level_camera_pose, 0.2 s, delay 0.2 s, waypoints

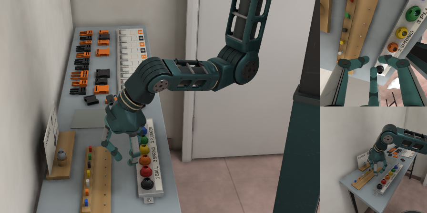R -83 664 873, 0 100 0, 100 0 -3, 26, tips 0 -21 152, 19 11 152, -18 11 152. Base. Camera 738, 0 51 86, 100 0 0
R479666468500600500600500497026t500500500i500500500m500500500 B500500500

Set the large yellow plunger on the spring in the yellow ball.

R466666467500600500600500503023t500502499i500500499m501499499
